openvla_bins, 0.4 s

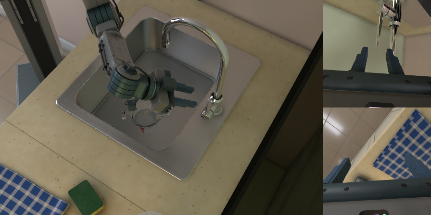R -651 166 1025, 0 50 87, 98 -18 11, 110. L 81 -29 1094, 85 16 50, -12 -86 49, 36. Camera 2055, 0 -50 -87

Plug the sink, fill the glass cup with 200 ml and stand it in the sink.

128 128 128 128 128 128 255 115 124 117 128 128 128 140
